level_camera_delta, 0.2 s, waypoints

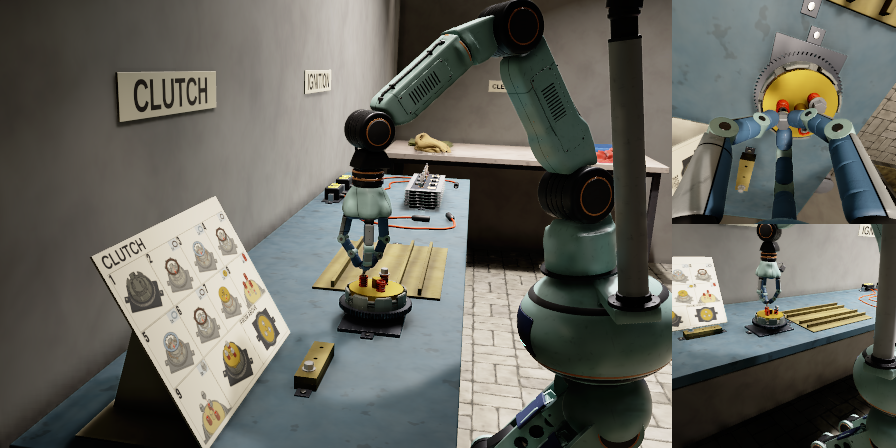R 66 367 1206, 1 100 0, 90 0 -43, 10, tips 0 -15 146, 11 6 146, -10 6 146. Base. Camera 476, 1 24 97, 100 -3 0

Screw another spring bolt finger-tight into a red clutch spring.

R500507501500499500490t500504498i495495497m503499499
